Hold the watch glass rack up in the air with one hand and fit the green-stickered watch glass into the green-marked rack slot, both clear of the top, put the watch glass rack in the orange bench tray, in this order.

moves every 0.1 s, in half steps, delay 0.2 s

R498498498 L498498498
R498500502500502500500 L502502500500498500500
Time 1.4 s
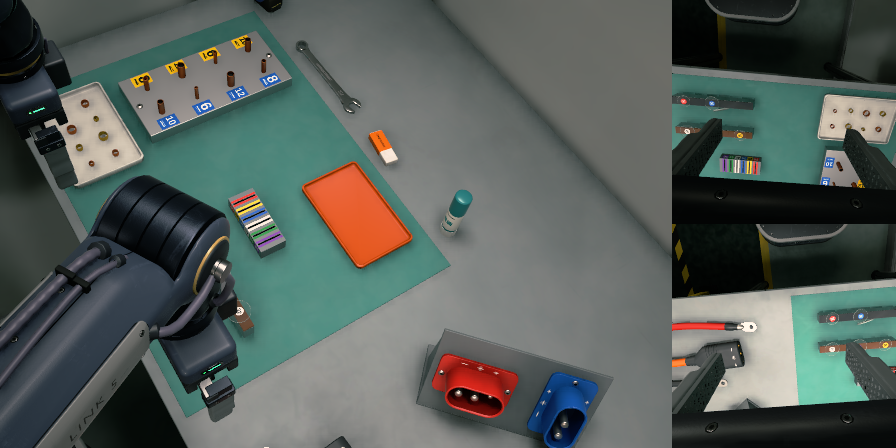C560 R482661303500600500446500584110e447588234 L436662363500600500445500584110e361587349

R496504506500506500460 L506506504498492498460
R495510516500512500460 L517512511494484496460
R491516527500520500460 L527520519490474495470
R488522539498528500460 L539530526486464495500
R487530549498536502469 L550538531484456495500
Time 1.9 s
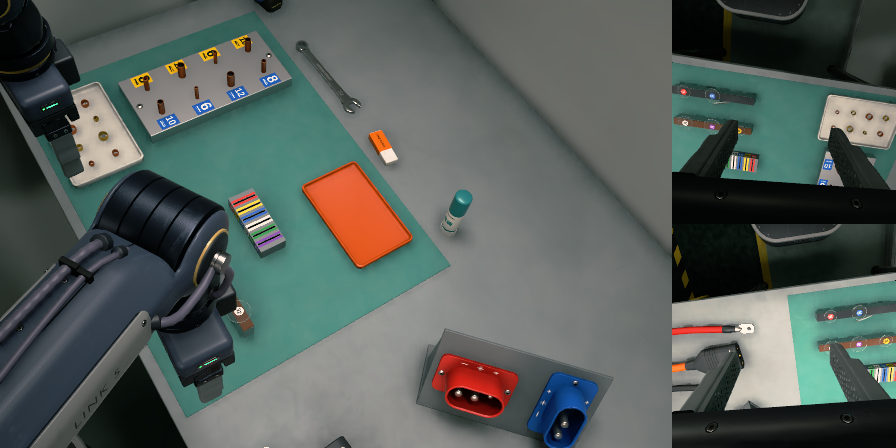C560 R481663305500600500451500587074e447589236 L439664365502600497439504579074e362588350

R485534557498542502500 L556542535482452493500
R485536559498546500500 L556542537480450495500
R483536561498546500500 L554540537478450497500
R483538563498546500500 L558542537476448497500
R483540563496546500500 L558542537474448499500
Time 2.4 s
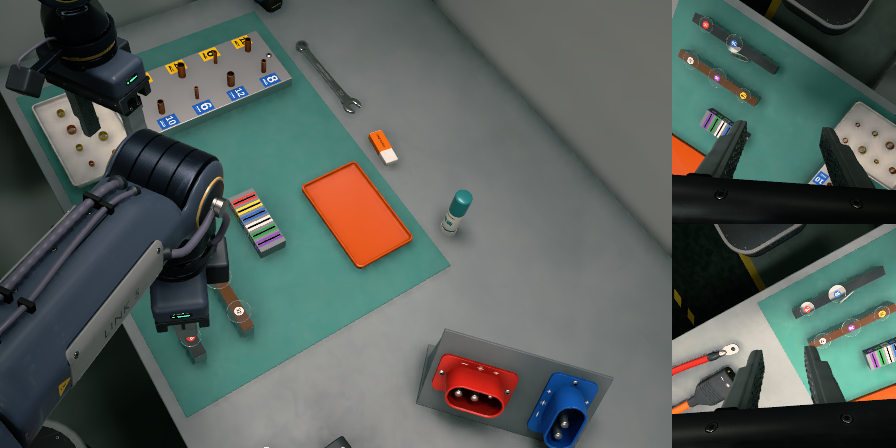C560 R478672320498600498486502599036e450591249 L453675374510598482412517544066e376592356

R483538561496548500500 L558542537474450501500
R483538561498546500500 L558542537474452503500
R483538559498544500500 L556540535472454506500
R485544555498544500500 L556542533472454508500
R487548547496542498500 L554544529472456508500
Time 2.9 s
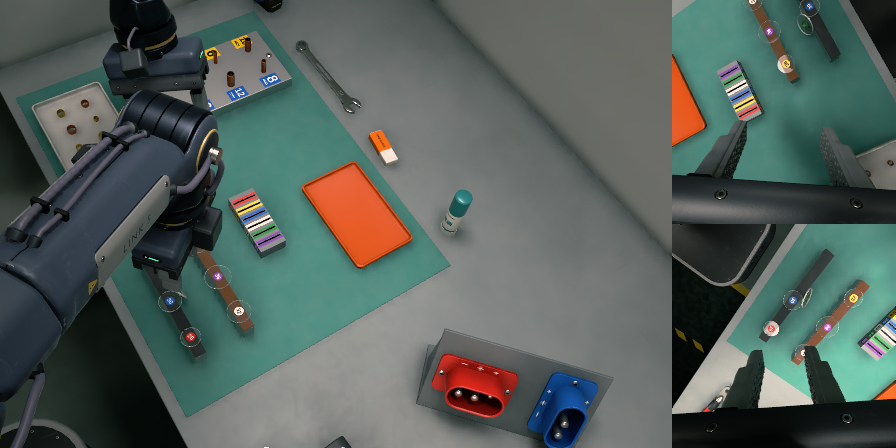C560 R474681336496600495526506596036e451597268 L468686384520592467402521499066e392604366

R488554533498536498500 L549550515474460507500
R491556519498528500500 L540554502476466507500
R494554506500520500500 L533552488480472507500
R496546498500514500500 L523548479486480505500
R496532494500508500500 L513534477492488502500
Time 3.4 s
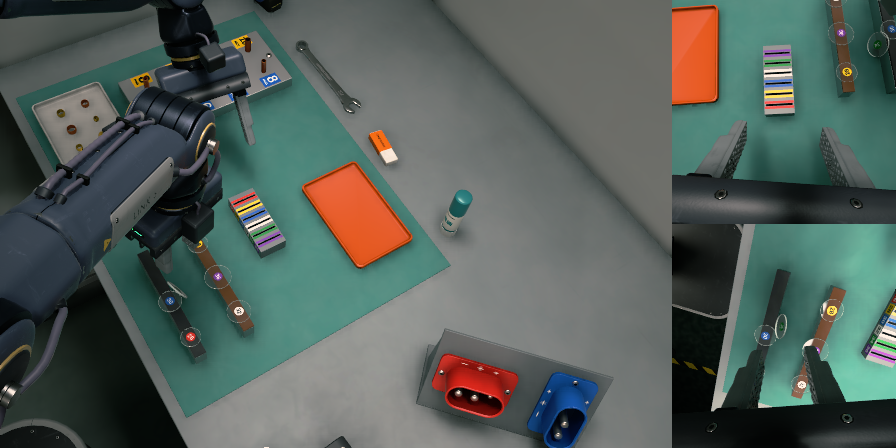C560 R470697348494600493560509580036e449606283 L482701390529583453411505455066e405621375

R498520494500504500500 L507522484494492502500
R500510498 L503510490
R500502498500502500500 L500502496
hold
hold
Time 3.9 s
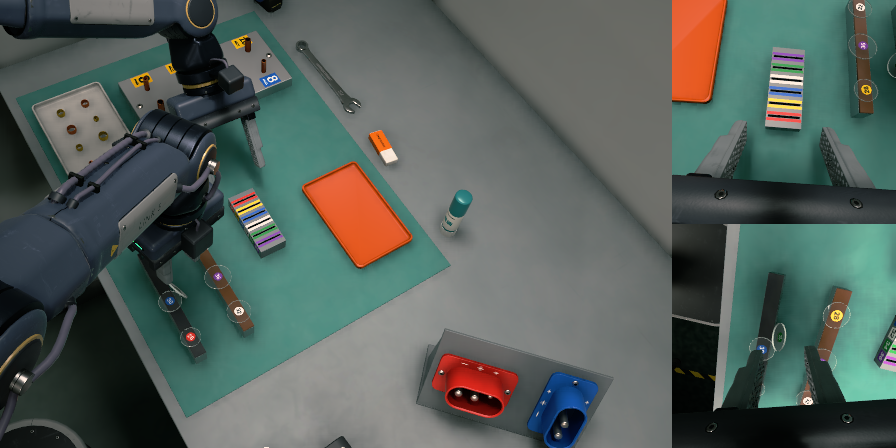C560 R470704347494600493564509576036e450608286 L485708387531581450415500447066e409626376

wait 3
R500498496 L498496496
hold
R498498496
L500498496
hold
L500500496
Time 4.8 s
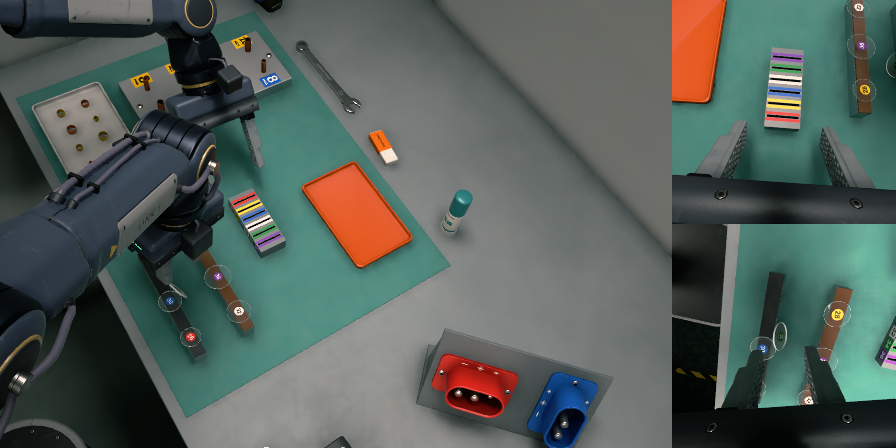C560 R470704347494600493565509576036e450608286 L485708387531581450415500447066e409626376

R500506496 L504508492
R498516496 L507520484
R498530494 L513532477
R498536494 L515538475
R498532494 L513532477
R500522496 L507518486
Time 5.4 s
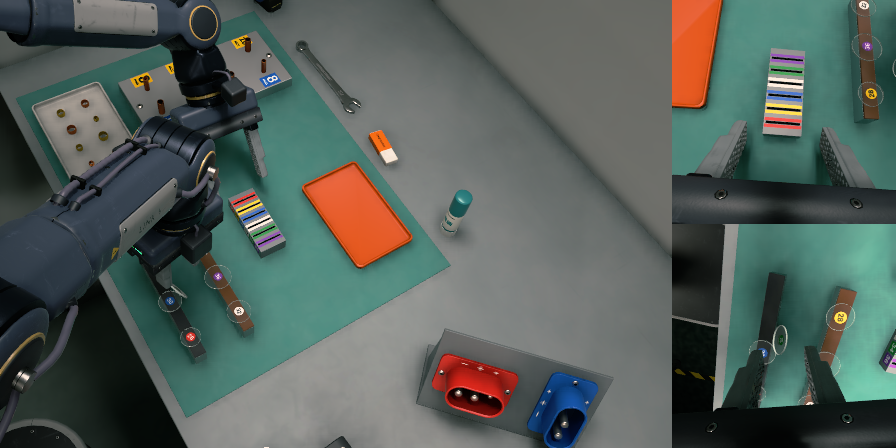C560 R470707347494600493565509576036e450609287 L487712384531581450415500447066e410628376

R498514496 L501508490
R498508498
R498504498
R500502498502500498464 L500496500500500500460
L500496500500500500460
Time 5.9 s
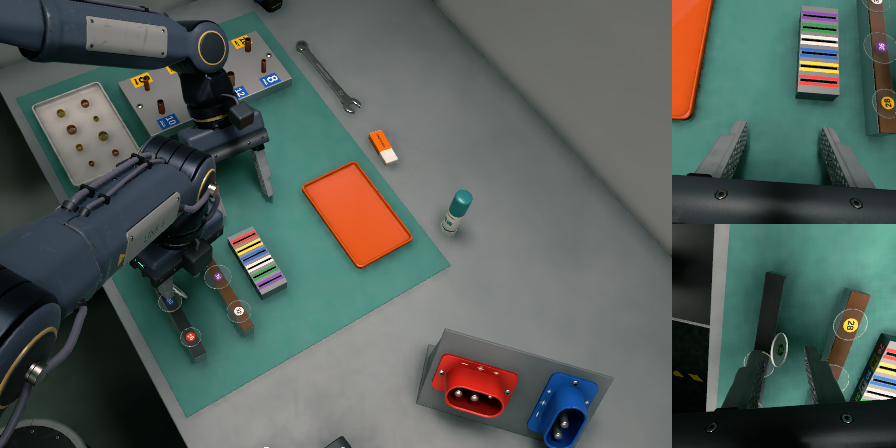C560 R469713346494600493565509576036e451611289 L489718381531581450415500448066e413630375

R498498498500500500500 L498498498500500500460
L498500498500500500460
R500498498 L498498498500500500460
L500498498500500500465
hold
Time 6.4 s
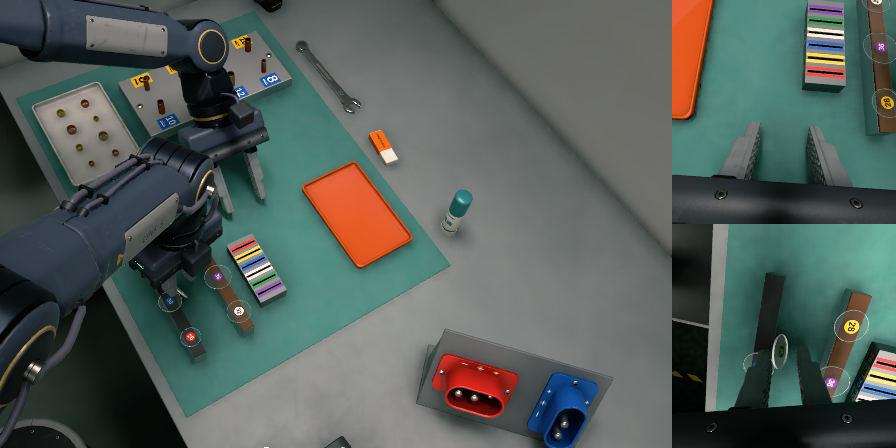C560 R469714346495600493565509576015e450611289 L489717381531581450415500448035e413630375

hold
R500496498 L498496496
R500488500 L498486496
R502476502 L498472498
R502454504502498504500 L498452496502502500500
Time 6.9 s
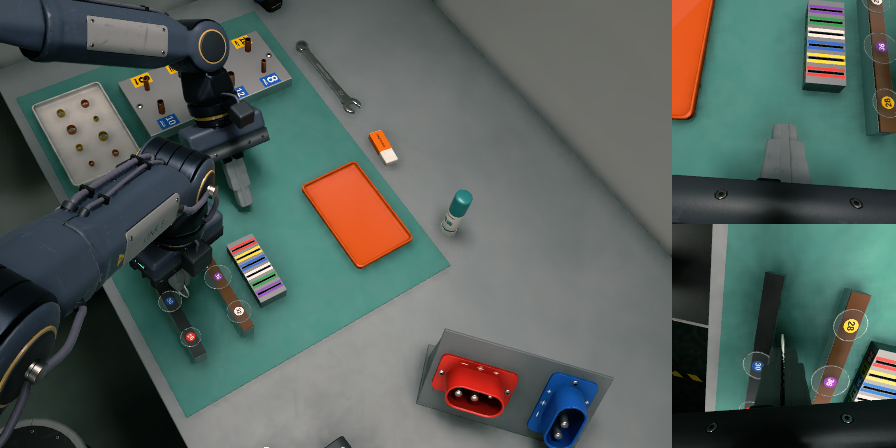C560 R469714346495600493565509576001e450611289 L489717381531581450415499448000e413630375

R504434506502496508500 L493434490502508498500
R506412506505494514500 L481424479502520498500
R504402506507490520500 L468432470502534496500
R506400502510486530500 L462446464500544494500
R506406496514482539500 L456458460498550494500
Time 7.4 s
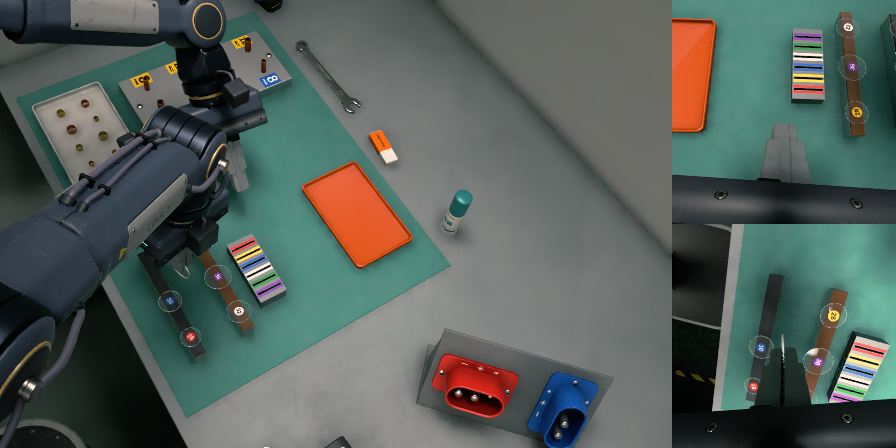C560 R471700348489599495562511578001e452608284 L487704379528581448411501454000e409623373

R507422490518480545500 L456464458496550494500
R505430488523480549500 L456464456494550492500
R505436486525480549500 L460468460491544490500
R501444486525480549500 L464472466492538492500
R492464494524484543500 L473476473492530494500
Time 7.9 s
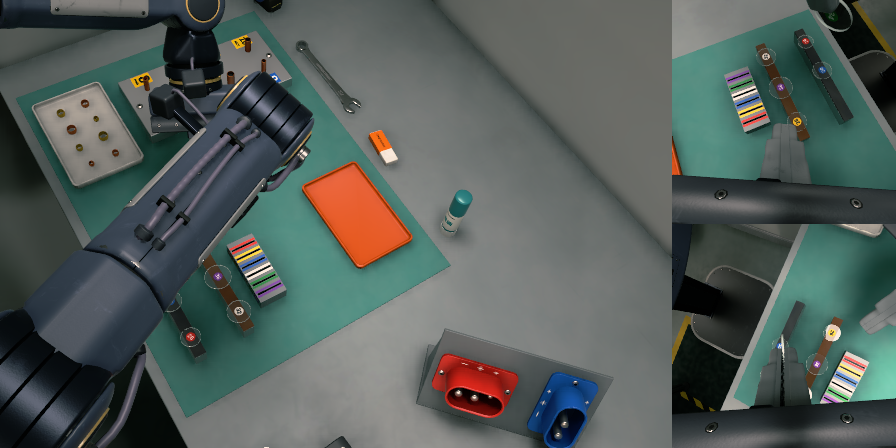C560 R472676347455589505543517589001e463610276 L476692369508579439400507496000e406617371

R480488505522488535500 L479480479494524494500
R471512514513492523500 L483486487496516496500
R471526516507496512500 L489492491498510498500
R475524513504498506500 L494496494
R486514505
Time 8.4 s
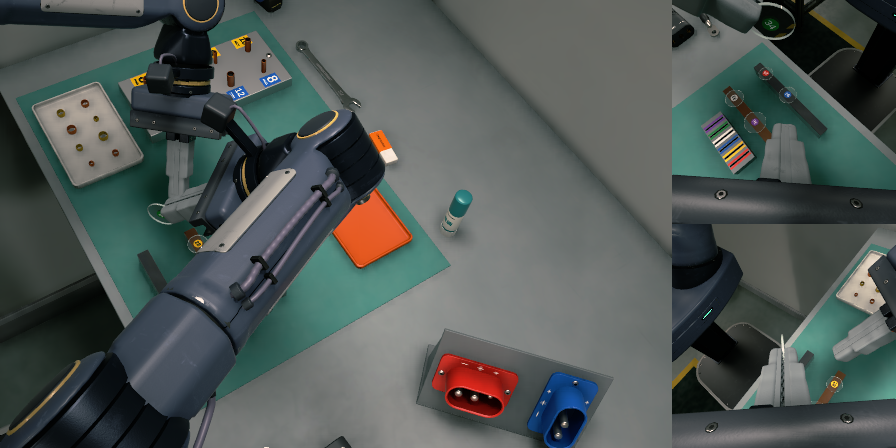C560 R471668347427568512526511596001e473618274 L470687363497575434403514520000e404616371

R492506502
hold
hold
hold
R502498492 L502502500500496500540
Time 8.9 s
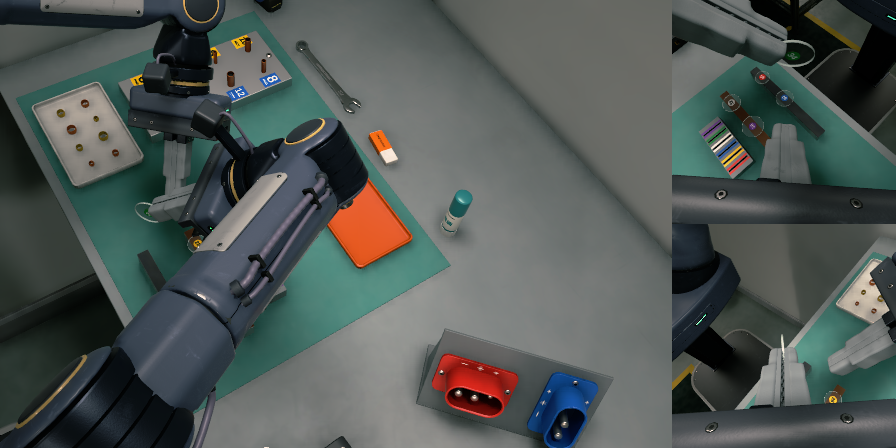C560 R466673350425565512524510597001e473619275 L469686362495574433404514523000e404616371

R507498486500502500500 L506506502502490502540
R515498477500504500500 L514514505506480506540
R520498467500504500500e514498471 L523520509508470508540
R530500456500506500500e518496463 L531528514509460510540
R533500452500506500500 L535534518509454510538
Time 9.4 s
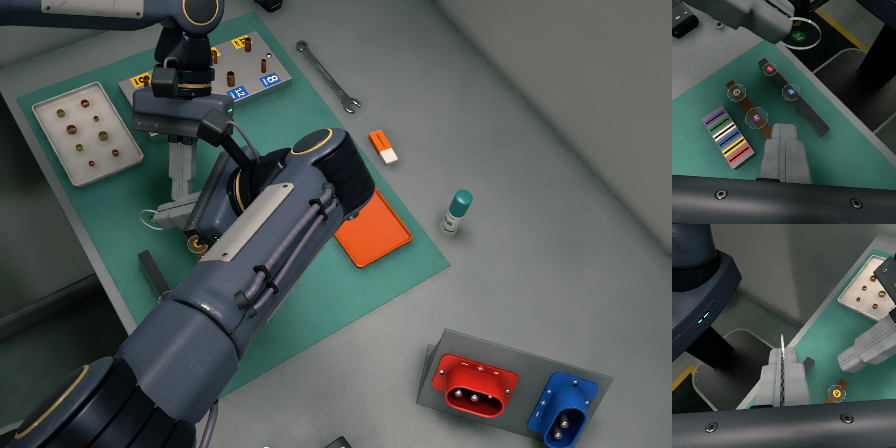C560 R469673346425565514526510596001e474618273 L471689363500576435401511513006e404616371

R533498452500506500500 L539538520509450510500
R530500456500506500500 L537536518504450508500
R524500463 L535538514502454506500
R518498471500504500500 L530542506502458504500
R511498481 L526544495500466502500
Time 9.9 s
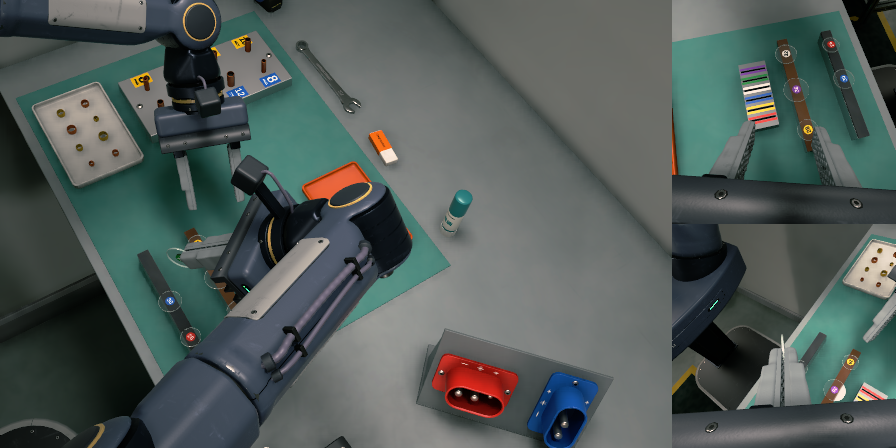C560 R477673335426564518531510594001e477616262 L481698369520580444405502470051e406616370

R505498488 L515540487500476502500
L509530487500484502500
L506516492500490500500
L502508496
hold
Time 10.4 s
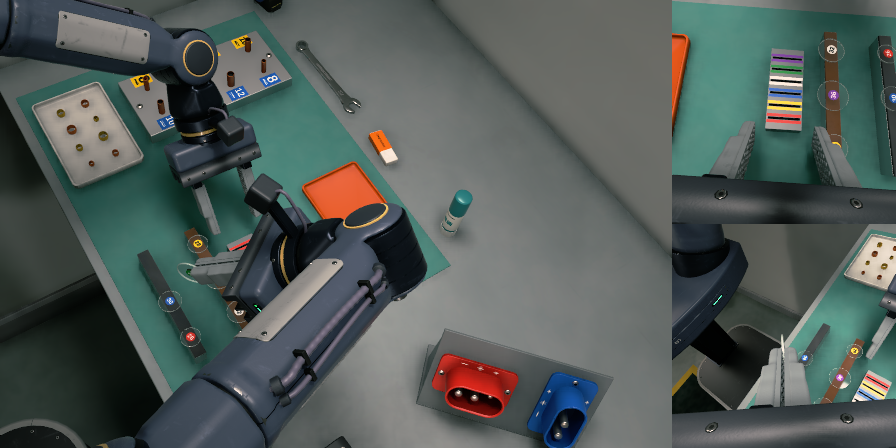C560 R480673331426564519533510594001e478615259 L487709367530581450415500448051e409618369

L498498498
hold
L498500498
L502506494
L505516488
L509526481
L511534477
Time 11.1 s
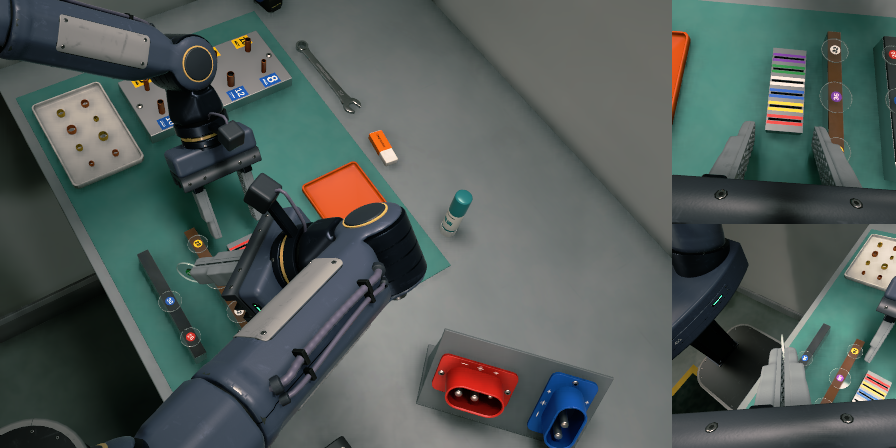C560 R480673331426564519532510594001e478615259 L487710367531581450415500447051e409618369

L509528479
L505516486500500500460
L502506494500500500460
L500502498500500500460
hold
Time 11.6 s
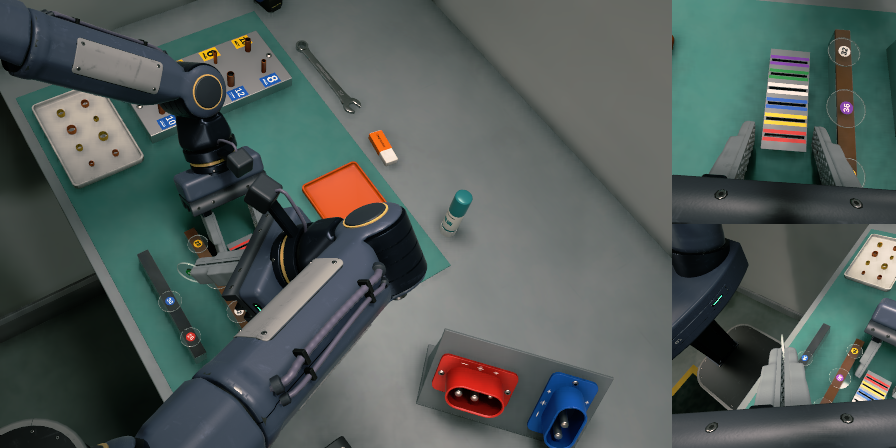C560 R480673331426564519532510594001e478615259 L490717362531581450415500447051e413622369

hold
L498498498500500500460
L498496498
L498488500
L500474500
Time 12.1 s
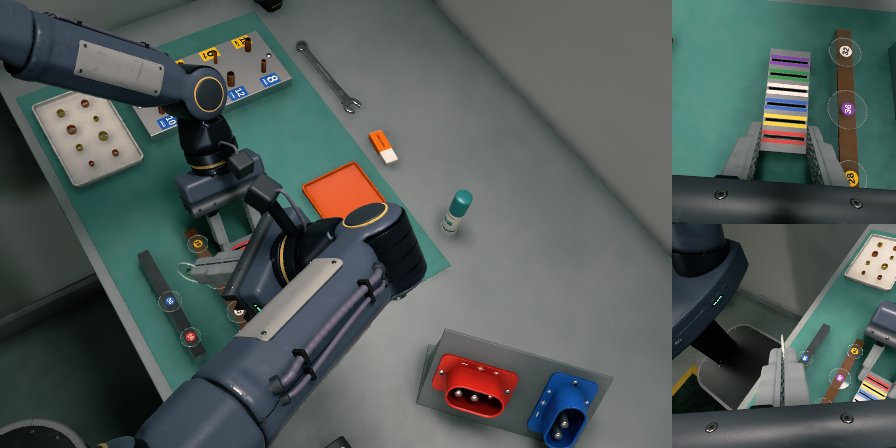C560 R480673331426564519533510594001e478615259 L490718362531581450415500447039e413622369

L500454500
L500434498500502498500
L498422492502512498500
R498500498 L495422484502524498500
L493446474502536498500
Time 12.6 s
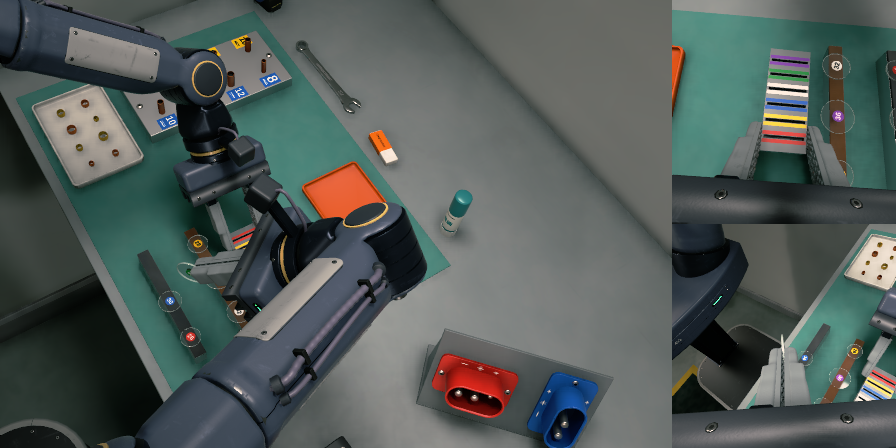C560 R480673331426564519532510594001e478615259 L490709362531581450415500447039e411618367

L488472469500546496500
L488486465498550494500
L488486467496550492500
L486486467494550492500
R498498498 L486484467492548492500
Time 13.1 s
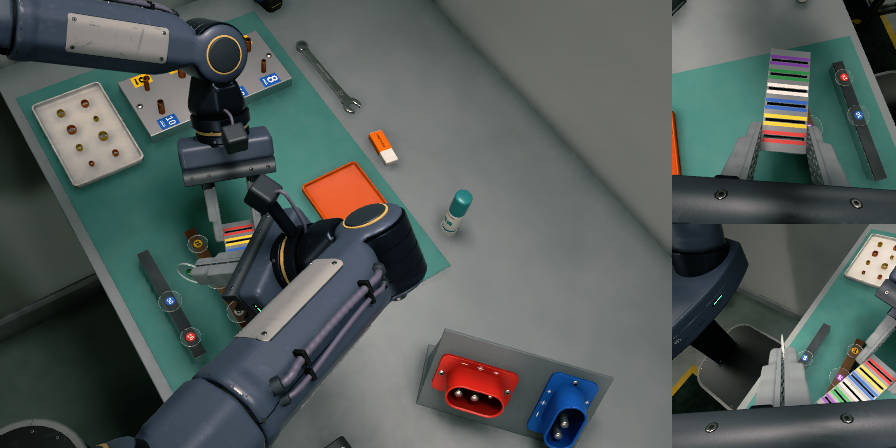C560 R480673331426564519532510594001e478615259 L489696356515581443402504480039e412617365

L488482467492542492500
L486480471492538492500
L485472475492530494500
L485466479492520496500
L489470485494512496500
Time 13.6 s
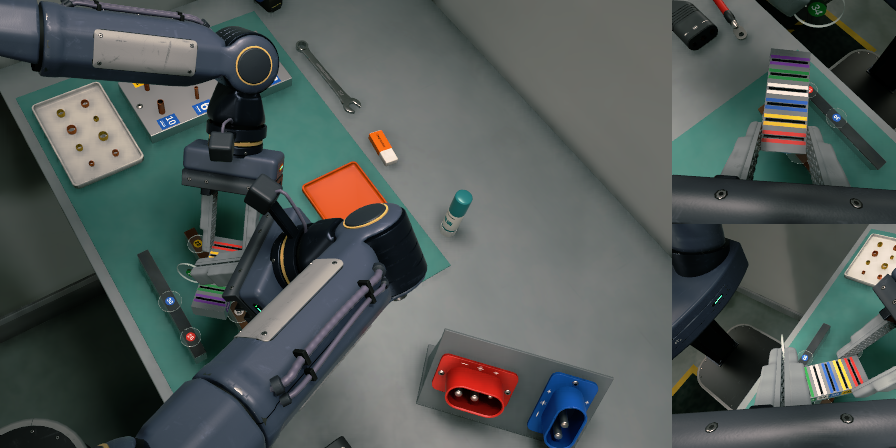C560 R480673331426564519532510594001e478615259 L486693348496577436402510518039e417622364

L491480490498506498500
L496488494
hold
hold
hold
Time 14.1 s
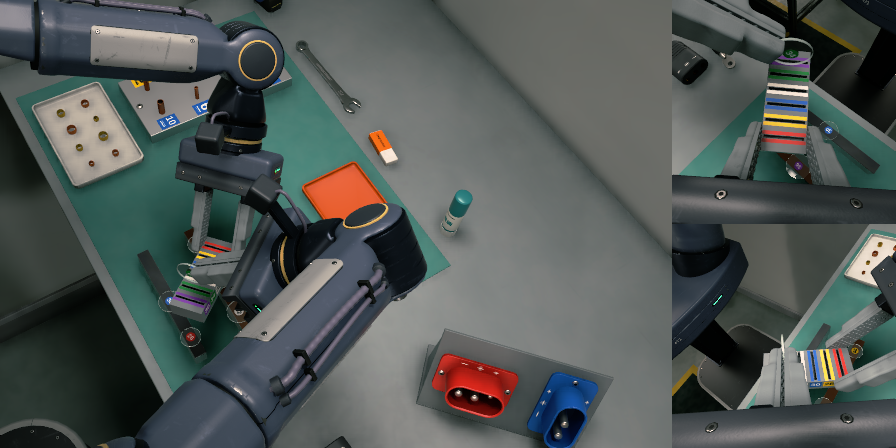C560 R480673331426564519532510594001e478615259 L483686344489574434406514531039e416621363

hold
hold
L496500500
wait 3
R498502498
R498506498500502498500
R500510496500502496500
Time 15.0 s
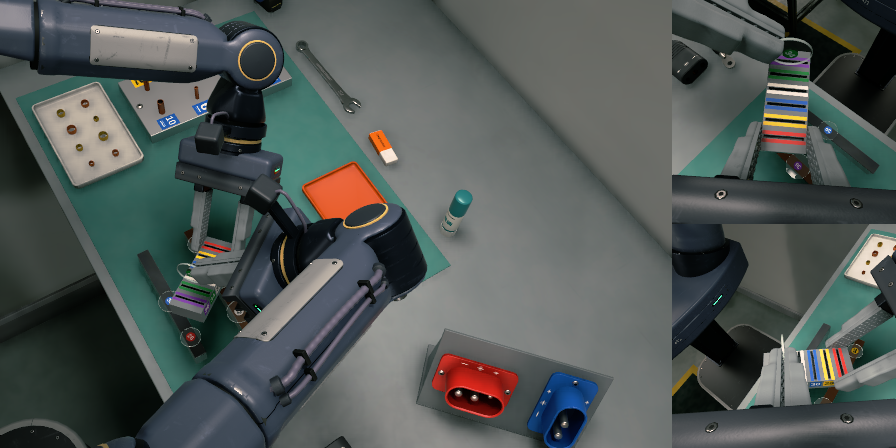C560 R480673331426564519532510594001e478615259 L483686344489574434406514531039e416621363

R498510496500502494500
R498512498500502494500
R498510500500502494500
R498510498 L498498500
R498508498
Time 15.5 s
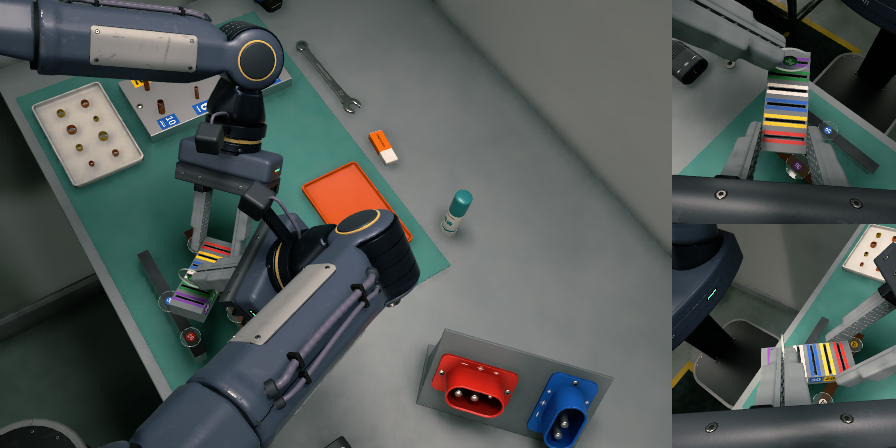C560 R480676331429567520535509593001e477614258 L483686344489574434406514531039e416621363

R500508498500500498500
R500508498
R500510496
R498498498 L498498498500500500500
hold
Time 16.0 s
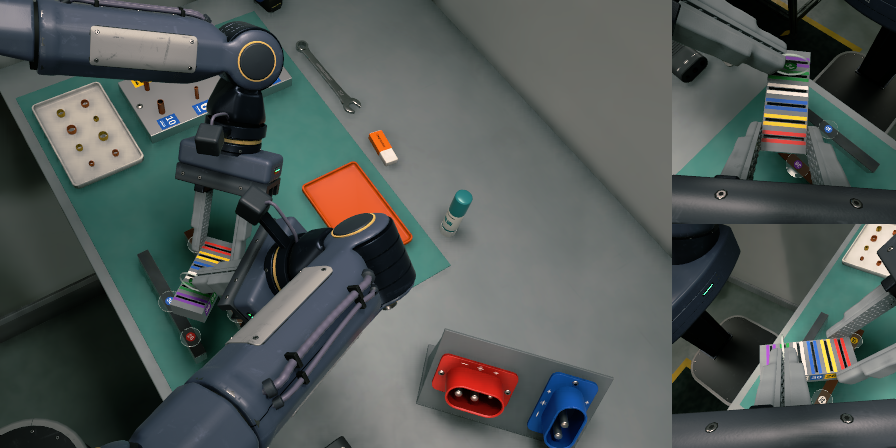C560 R480678331430568520535508593001e477614258 L483687344490575435406514531039e416620363

hold
hold
hold
hold
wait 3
R498500500
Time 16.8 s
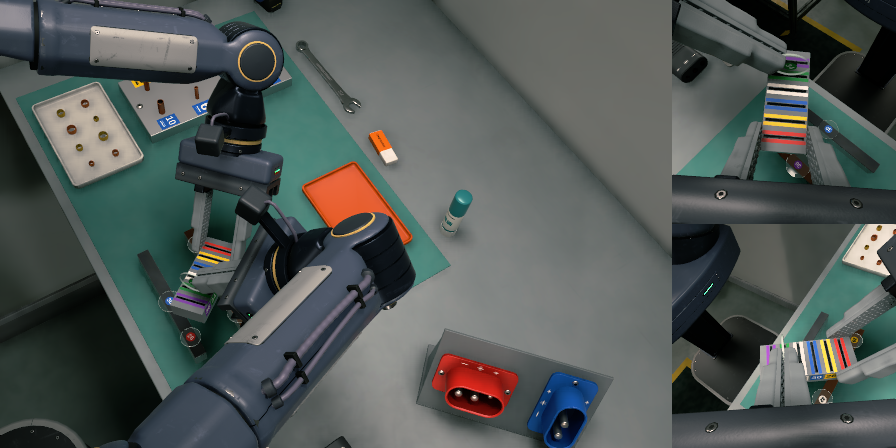C560 R480678331430569520535508593001e477614258 L483687344489575434406514531039e416620363

hold
R498502498
R498504498
R500506498
R500508498
R498508498
R498508496
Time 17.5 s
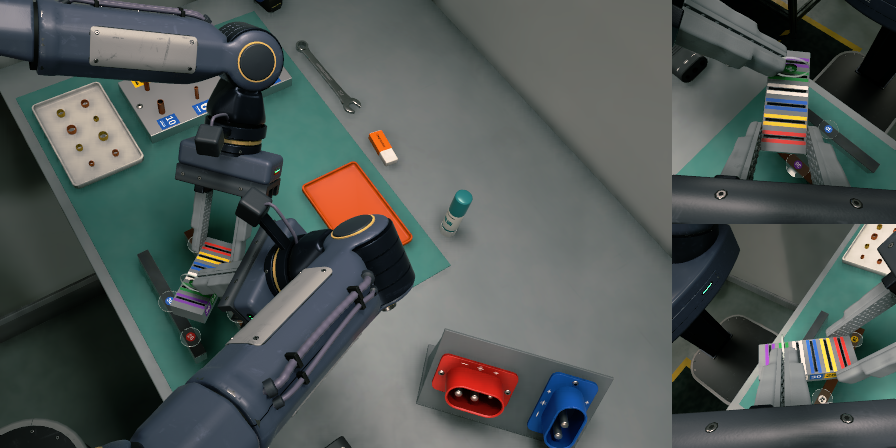C560 R480679331430569520535508593001e477614258 L483687344489575434406514531039e416620363

R498506498
hold
R498500498
hold
hold
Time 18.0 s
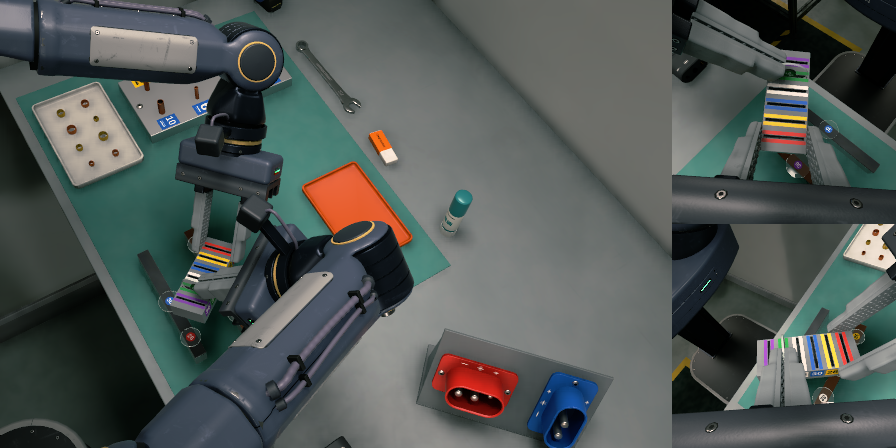C560 R480681330430569520535508593001e478615258 L483687344489575434406514531039e416620363

R498498498500500500517
hold
hold
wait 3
R500496500
R504490498 L498500500
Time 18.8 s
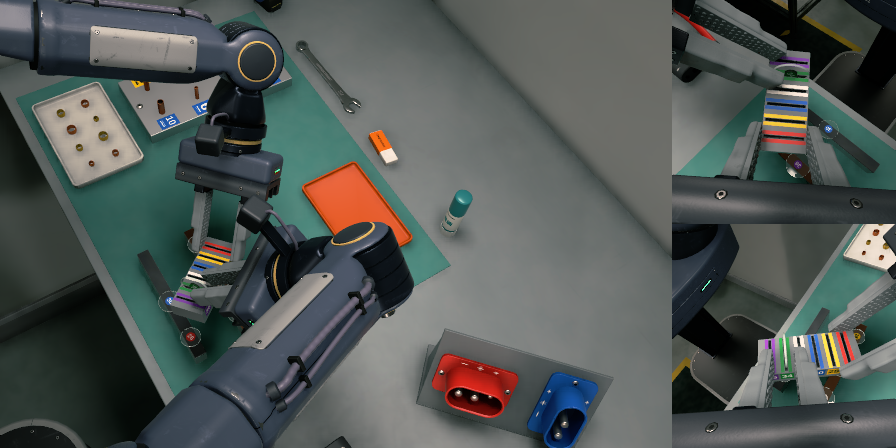C560 R480681330430568520535508593017e478615258 L483687344489575434406514531039e416620363

R510480495 L498502500502500500500
R522466491
R533458484500500496500 L500498500502498500500
R545460472497500490500 L502500504502494500500
R546466465497500488500 L509502512504488502500
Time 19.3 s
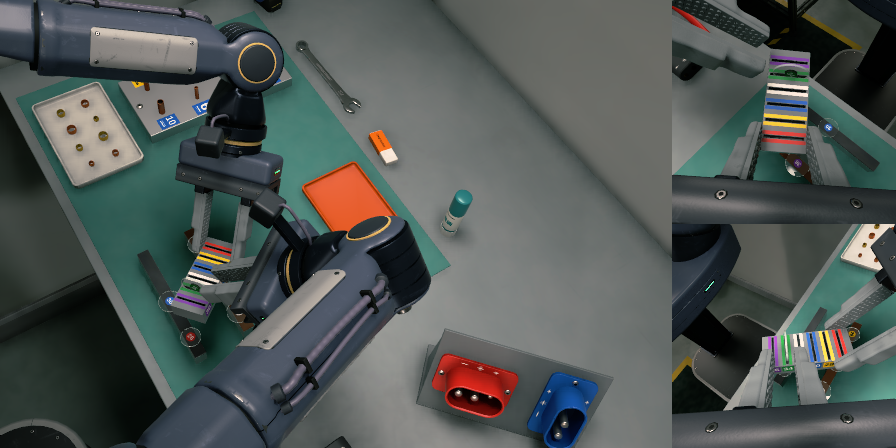C560 R484676329430569520535508593017e478615258 L483687344490575435406513531039e416620363

R540474470497500488500 L517504523506480506500
R531482474497500490500 L530506534510470505500
R519488483498500492500 L538508544512462505500
R509492489 L543510550512454507500
R502496496 L545512554510452507500
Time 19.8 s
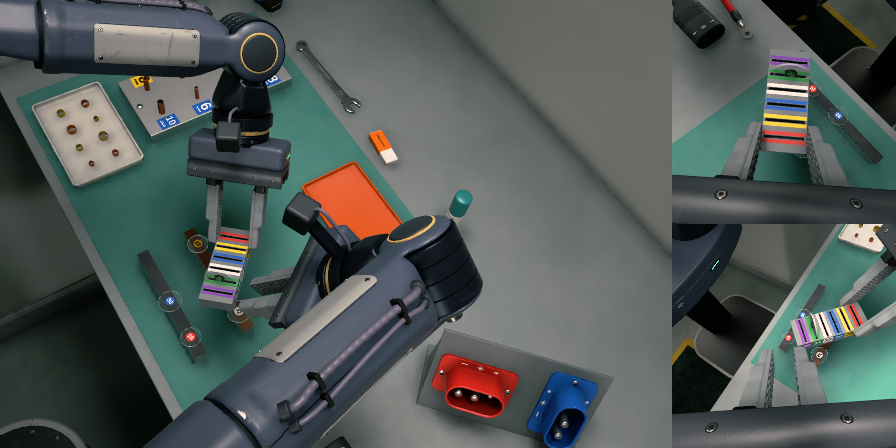C560 R495669322437575519536507593017e477613256 L488689349497579438402509517039e417621363

L545510554508450506500
L545510556508450504500
L545510554506450502500
L545510554502448500500
L545508556500450500500
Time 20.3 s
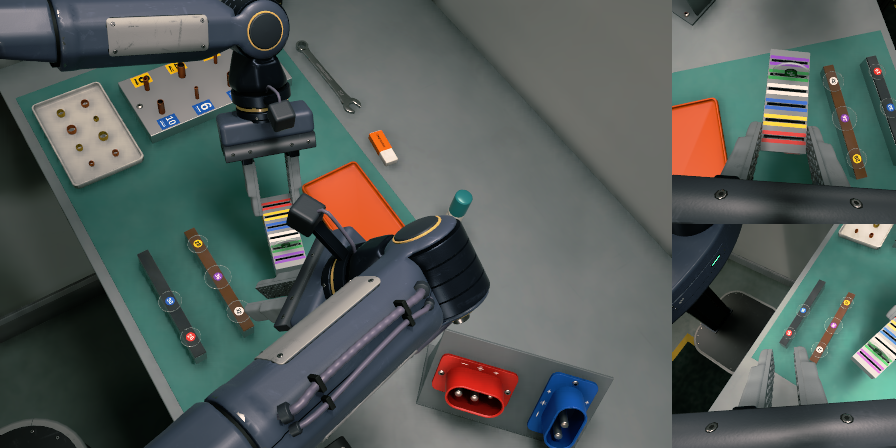C560 R496668321438576518536507593017e477612255 L502692365519585451405503468039e420625363

L545508556498450498500
L547510556496448496500
L545510554494448494500
L541520550492454494500
L532542540494464494500
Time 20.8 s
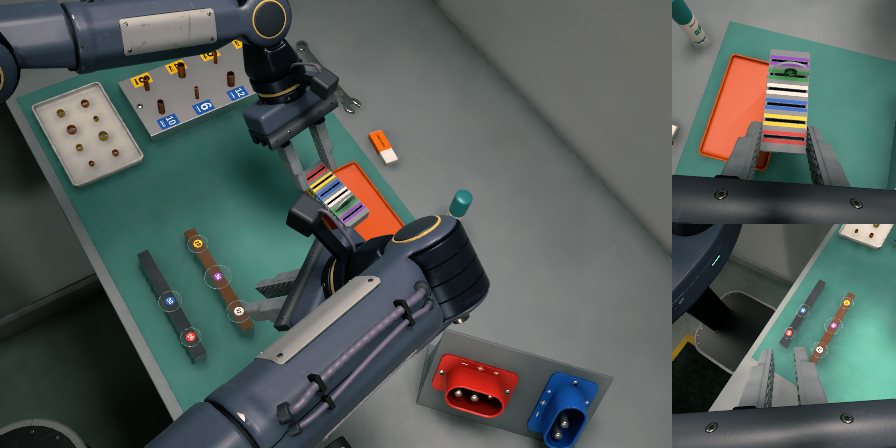C560 R496668321438576518536507593017e477612255 L515695380541584463430502428039e422631365

L521558527496476496500
L511558511498488498500
L500548502
L496534498
L496518498
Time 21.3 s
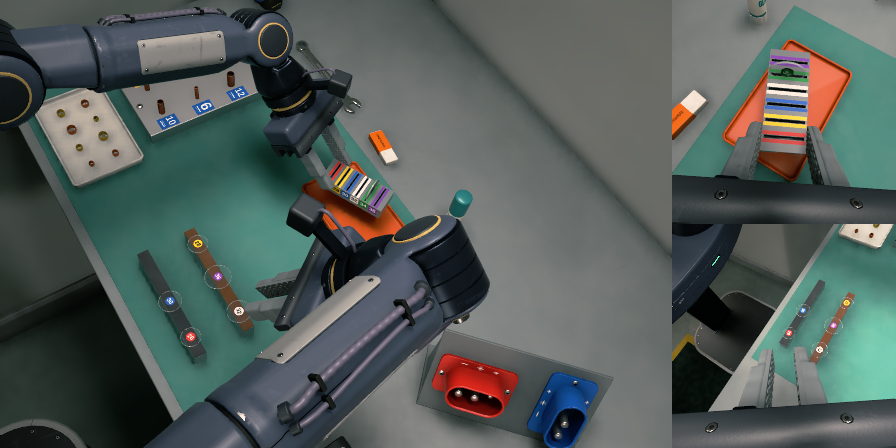C560 R496668321438576518536507593017e477612255 L521708389551581471450500413039e425640367

hold
hold
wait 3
R496500500 L498498498
hold
hold
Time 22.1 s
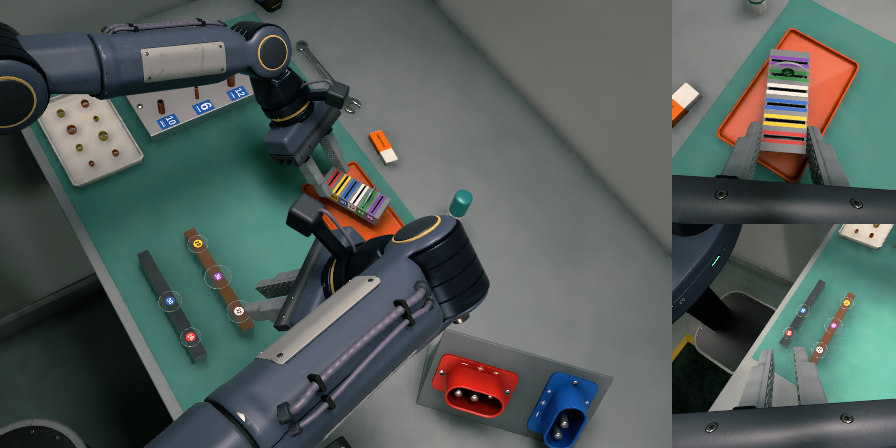C560 R496668321438576518536507593017e477612255 L521712388551581471450500414039e426642368

R498498500
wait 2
L498504498500500498500
L498510498
L498514498498500498500
L498514496
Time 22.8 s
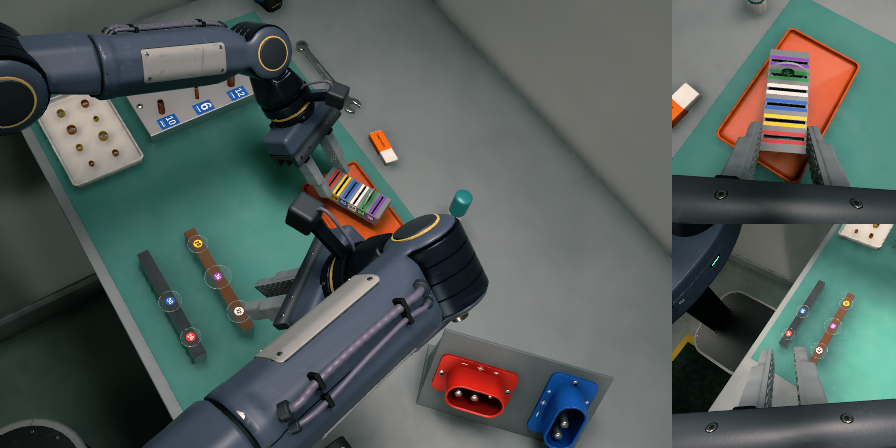C560 R496668322438576518536507593017e477613256 L521712388551581471450501414039e426642368

L498512498
L498508498
hold
L496500498500502500500
hold
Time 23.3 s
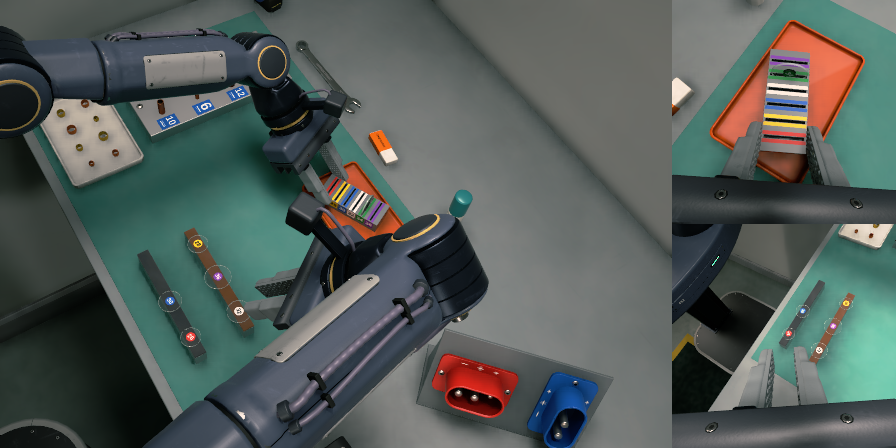C560 R496668322438576518536507593017e477613256 L521716388551580470450500414039e426645369

hold
L498500498500500500519
hold
hold
hold
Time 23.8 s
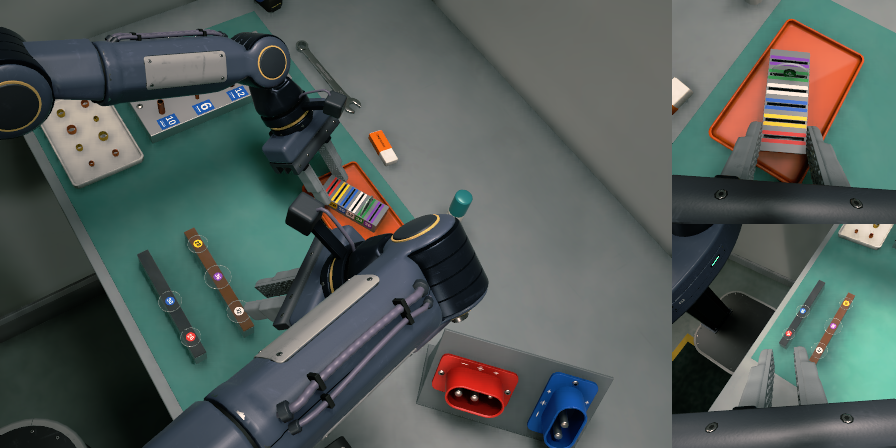C560 R496668322438576518536507593017e477613256 L521716388551580469449500414039e426645369

hold
hold
L496494500
L490486505
L482472509
